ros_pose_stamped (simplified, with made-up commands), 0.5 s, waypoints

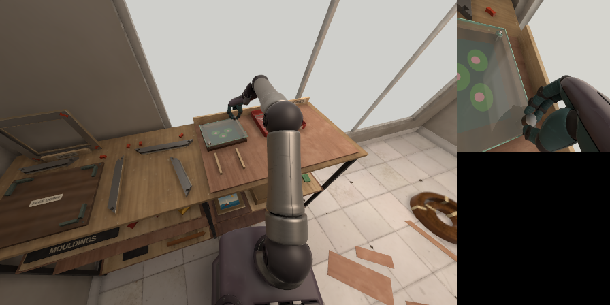R 729 80 68, 0 0 -100, 45 89 -1, 10, tips 14 34 124, 23 60 124, 6 58 124, -10 43 55, -22 42 51. Base. Camera 20 149 610, 64 -3 -77, -5 -100 0
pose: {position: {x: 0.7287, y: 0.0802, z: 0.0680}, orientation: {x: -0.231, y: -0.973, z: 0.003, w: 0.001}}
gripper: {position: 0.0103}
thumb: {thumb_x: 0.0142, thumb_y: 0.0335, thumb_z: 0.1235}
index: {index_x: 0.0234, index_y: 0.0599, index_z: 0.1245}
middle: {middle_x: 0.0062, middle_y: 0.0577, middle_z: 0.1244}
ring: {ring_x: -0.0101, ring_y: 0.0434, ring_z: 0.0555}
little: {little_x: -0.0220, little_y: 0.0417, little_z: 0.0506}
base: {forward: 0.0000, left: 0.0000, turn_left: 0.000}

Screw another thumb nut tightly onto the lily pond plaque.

pose: {position: {x: 0.7267, y: 0.0803, z: 0.0660}, orientation: {x: -0.725, y: -0.689, z: 0.002, w: 0.004}}
gripper: {position: 0.0000}
thumb: {thumb_x: 0.0162, thumb_y: 0.0569, thumb_z: 0.1142}
index: {index_x: 0.0215, index_y: 0.0498, index_z: 0.1208}
middle: {middle_x: 0.0052, middle_y: 0.0476, middle_z: 0.1195}
ring: {ring_x: -0.0104, ring_y: 0.0429, ring_z: 0.0561}
little: {little_x: -0.0210, little_y: 0.0400, little_z: 0.0519}
base: {forward: 0.0000, left: -0.0006, turn_left: 0.000}
